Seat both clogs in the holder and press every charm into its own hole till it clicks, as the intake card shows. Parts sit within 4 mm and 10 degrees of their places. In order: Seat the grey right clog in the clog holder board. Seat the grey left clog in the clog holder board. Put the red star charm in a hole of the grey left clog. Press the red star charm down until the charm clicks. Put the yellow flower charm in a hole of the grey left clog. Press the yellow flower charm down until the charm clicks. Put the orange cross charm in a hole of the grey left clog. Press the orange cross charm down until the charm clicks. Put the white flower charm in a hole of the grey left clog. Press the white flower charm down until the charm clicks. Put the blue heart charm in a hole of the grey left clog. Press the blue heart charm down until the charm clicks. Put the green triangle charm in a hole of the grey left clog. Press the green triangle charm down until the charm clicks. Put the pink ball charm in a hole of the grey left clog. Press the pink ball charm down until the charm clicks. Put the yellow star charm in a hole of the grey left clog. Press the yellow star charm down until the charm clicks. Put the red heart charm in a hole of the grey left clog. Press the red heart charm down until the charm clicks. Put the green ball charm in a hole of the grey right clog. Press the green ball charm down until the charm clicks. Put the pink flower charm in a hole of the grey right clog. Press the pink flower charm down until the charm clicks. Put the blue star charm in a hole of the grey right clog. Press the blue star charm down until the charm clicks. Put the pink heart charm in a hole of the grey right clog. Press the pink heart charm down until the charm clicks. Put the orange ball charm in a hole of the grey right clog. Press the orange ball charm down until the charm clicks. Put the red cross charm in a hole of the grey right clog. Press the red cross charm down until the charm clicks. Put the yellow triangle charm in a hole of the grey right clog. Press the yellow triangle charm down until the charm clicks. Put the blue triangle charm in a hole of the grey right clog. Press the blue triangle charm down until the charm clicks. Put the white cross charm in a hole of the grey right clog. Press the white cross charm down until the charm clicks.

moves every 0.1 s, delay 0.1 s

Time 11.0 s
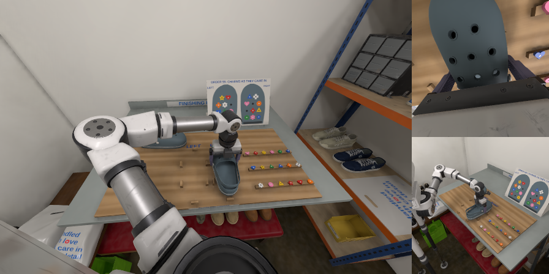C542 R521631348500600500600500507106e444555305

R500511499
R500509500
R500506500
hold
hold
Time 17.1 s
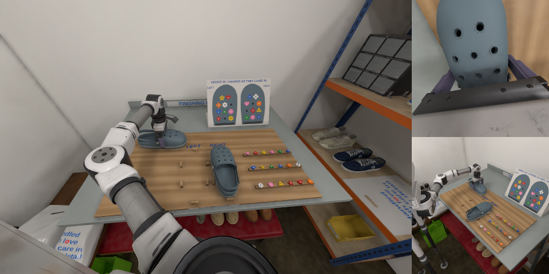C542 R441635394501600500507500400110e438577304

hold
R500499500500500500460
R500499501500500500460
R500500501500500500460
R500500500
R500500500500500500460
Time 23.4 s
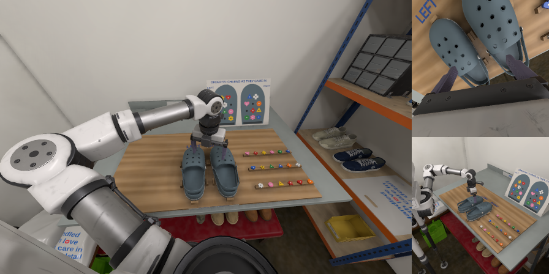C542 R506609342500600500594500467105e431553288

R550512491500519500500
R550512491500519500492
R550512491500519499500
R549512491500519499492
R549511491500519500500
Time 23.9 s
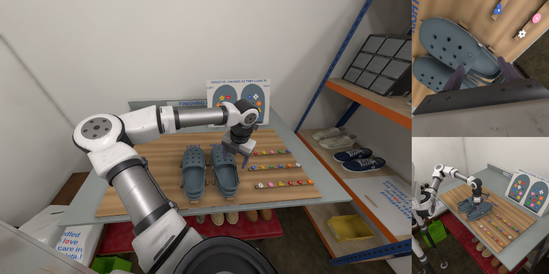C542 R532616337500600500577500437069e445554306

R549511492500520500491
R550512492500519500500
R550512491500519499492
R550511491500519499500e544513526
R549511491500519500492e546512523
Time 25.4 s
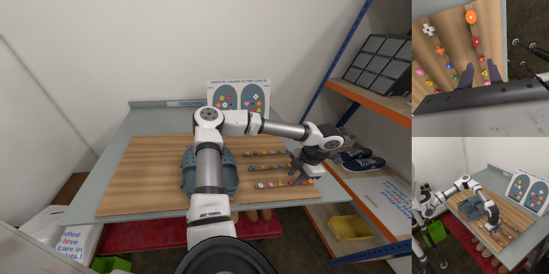C542 R591629326500600500508500400031e502565333

hold
R500510499500500499500
R499520499
R499520500
R500512500
R500505500
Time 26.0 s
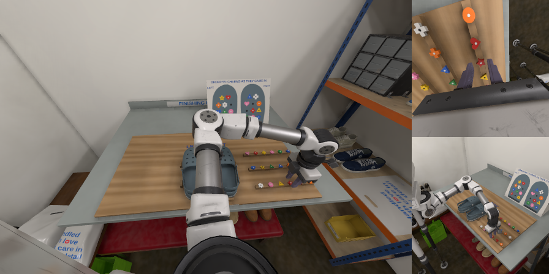C542 R591635326501600500508500400031e501567333

hold
hold
R500500500500500500469
hold
hold
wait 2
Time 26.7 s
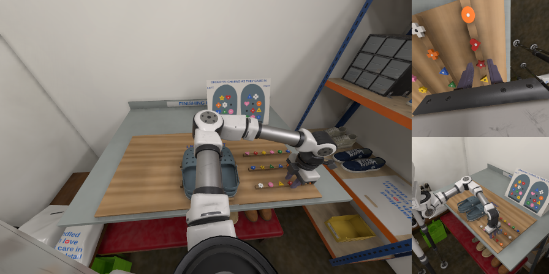C542 R591637326501600500508500400028e501568333

hold
R500499500
R500494500
R498488500
R485484502499500498500
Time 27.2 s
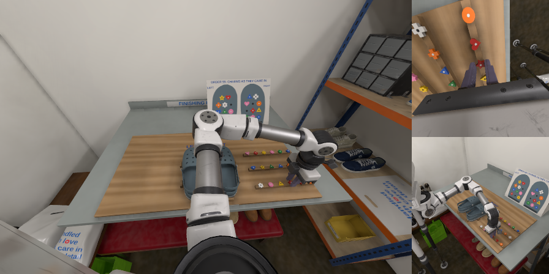C542 R591635326501600500508500400020e501568333

R471481504499500497500
R460478506499500496500
R455476505499501496500
R453477506498500496500
R453477506498500496500
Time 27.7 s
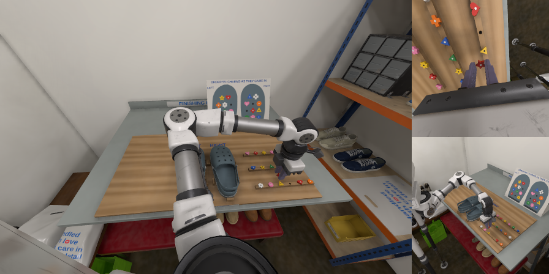C542 R573624329507600499507498400020e482564330

R453479506499500496500e446504477
R452481506499500495500
R451483507499500496500
R450484507498500496500
R450487507498500496500
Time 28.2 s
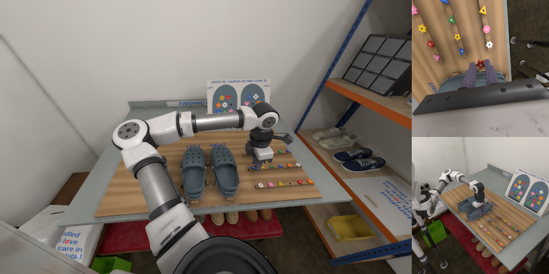C542 R548614332515599497507496400020e454565317

R449489507499501496500
R449491507499501496500
R448493507499500496500
R448495507499500495500
R448497507499500495500
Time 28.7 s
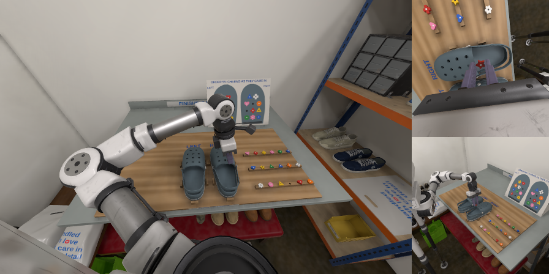C542 R521609336524597495506493400020e433572297

R448499507499500496500
R448501507499500496500
R448504507499500496500
R449506507499500496500
R452507506499500497500
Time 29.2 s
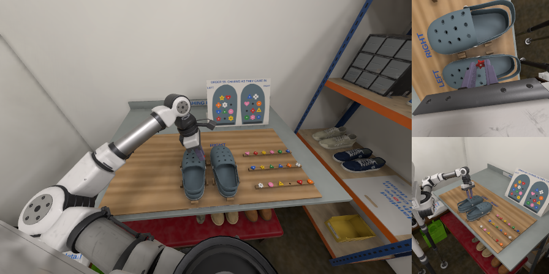C542 R494609339532594493505491400020e421582279

R457508505499500497500e493505478
R468506504499500498500e495494484
R479504503499500498500e497492490
R490503502
hold
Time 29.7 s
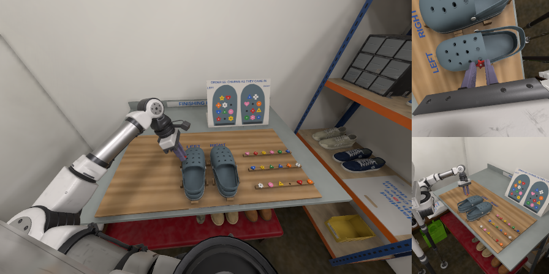C542 R476612341537593492504489401020e418584269

hold
hold
hold
R503509499500499501500
R506517499501498501500
R506519499
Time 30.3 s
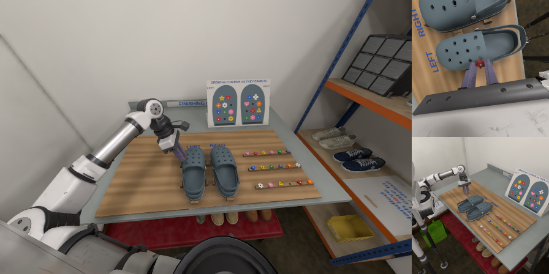C542 R476614341536593492505489401020e418584268

R505514499500499500500
R502508499
R500503500500500500510
R499501500500500500506
R500501500
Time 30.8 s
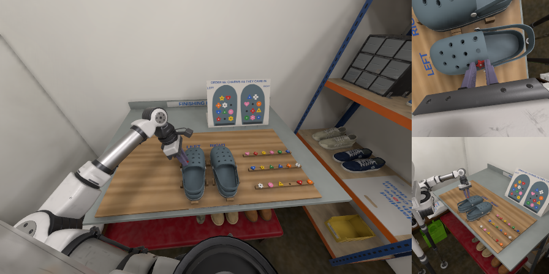C542 R478620341536593493507490401020e418588267

R500501500
hold
hold
R500499500
R498496500
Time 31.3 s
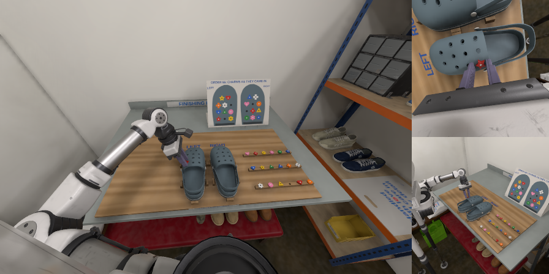C542 R478620341536593493507490401026e418588267

R497492501
hold
hold
R500500500
hold
R500500500500500500474
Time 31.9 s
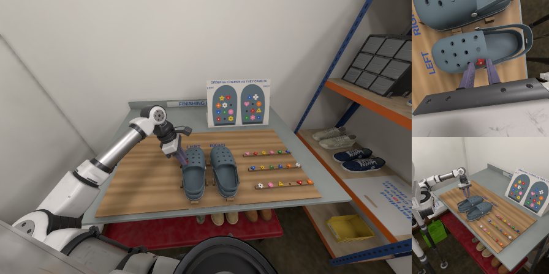C542 R478618341536593493507490401026e418587267

hold
hold
hold
hold
hold
hold
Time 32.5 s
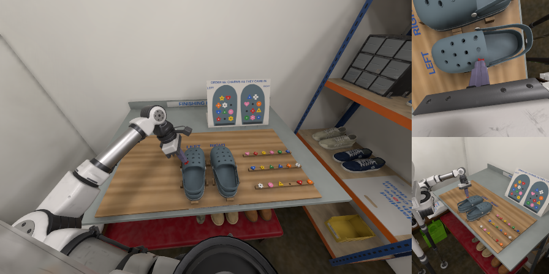C542 R478618341536593493507490401000e418587268

R502503499501502500500
R504507498501503500500
R506510498501502500500
R506513498
R506514498
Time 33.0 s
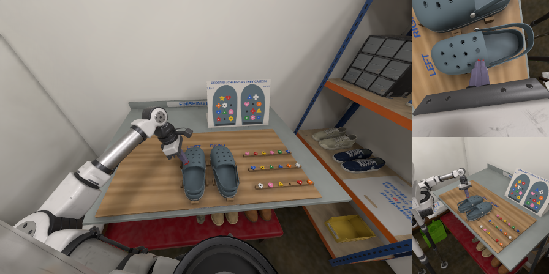C542 R479619341536593494505492400000e418588268

hold
hold
R501503499
R500492501499501500510
R511483505500501502500
R525476508500500504521
